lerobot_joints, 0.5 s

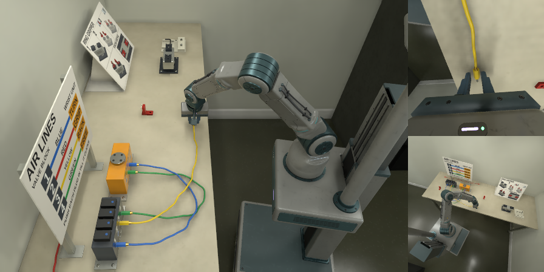R joints -23 38 -46 113 20 31 47, 528 -166 23, 7 -30 -95, 98 22 0, 24. Torso joints 479. Base. Camera 361 852 976, 8 -70 -71, -99 -15 4
{"j1.pos": -23.1, "j2.pos": 38.3, "j3.pos": -45.6, "j4.pos": 113.0, "j5.pos": 20.0, "j6.pos": 30.9, "j7.pos": 47.1, "grip.pos": 21, "t1.pos": 479.4, "forward.pos": 0.0, "left.pos": 0.0, "turn_left.pos": 0.0}

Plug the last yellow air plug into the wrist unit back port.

{"j1.pos": -22.4, "j2.pos": 38.9, "j3.pos": -44.7, "j4.pos": 113.3, "j5.pos": 20.6, "j6.pos": 29.8, "j7.pos": 46.7, "grip.pos": 21, "t1.pos": 479.5, "forward.pos": -0.1, "left.pos": 0.0, "turn_left.pos": 0.0}
